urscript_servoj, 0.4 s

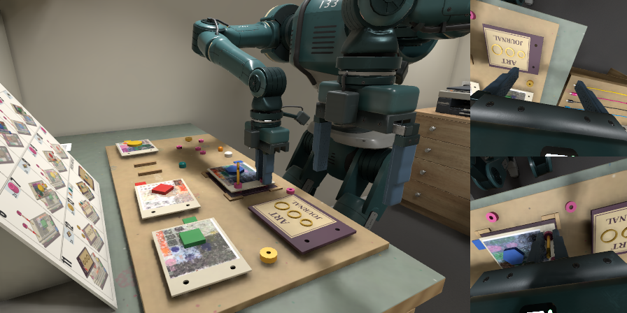R joints 87 -12 -110 85 -92 71 -83, 336 135 840, 1 0 -100, 0 100 0, 17. L joints 91 85 -94 116 -91 87 -149, 366 399 946, 0 0 -100, 0 100 0, 110. Torso joints 394. Base. Camera 664 649 1097, -42 -85 -32, -90 45 -1
servoj([1.5182, -0.2026, -1.9125, 1.4770, -1.6015, 1.2396, -1.4497]) # right
rq_move(215) # right
servoj([1.5960, 1.4788, -1.6488, 2.0181, -1.5915, 1.5214, -2.6004]) # left
rq_move(0) # left
set_torso([0.394])
set_base([0.000, 0.000, 0.0000])

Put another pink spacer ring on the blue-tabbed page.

servoj([1.5151, -0.2035, -1.9156, 1.4748, -1.6037, 1.2369, -1.4500]) # right
rq_move(185) # right
servoj([1.5963, 1.4782, -1.6485, 2.0171, -1.5909, 1.5220, -2.6010]) # left
set_base([0.000, 0.000, -0.0001])
